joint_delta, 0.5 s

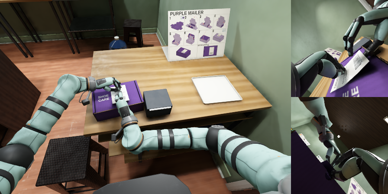R joints 42 20 -74 99 -35 -88 115, 492 29 921, 88 8 -46, 45 16 88, 19, tips 13 21 104, 18 53 106, 3 53 105. L joints 45 26 -27 73 114 -64 -41, 557 33 907, 8 -53 -85, -28 80 -53, 0, tips 10 -37 103, 18 -39 104, 2 -41 106. Torso joints 266. Base. Head -10 46. Camera 123 -13 1387, 61 -12 -78, -17 -99 2

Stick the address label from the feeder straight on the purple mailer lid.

R474511484558498462484496t498504500i500500500m500500500 L500497498494500499498500t503495499i499503499m501505498 T499 B500500500
